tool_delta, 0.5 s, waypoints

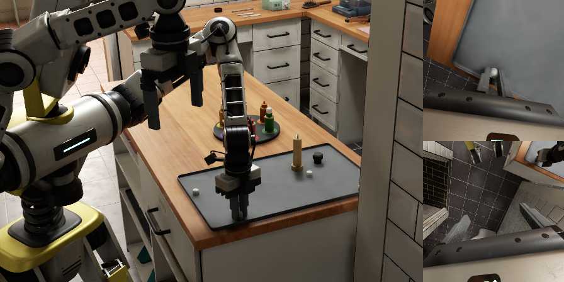R -84 416 1002, 0 100 0, 60 0 80, 110. L 29 830 1300, 0 100 0, 78 0 63, 16. Base. Camera 848, -2 43 90, 100 5 0

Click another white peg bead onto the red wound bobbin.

L536537489500500500484 B500500500
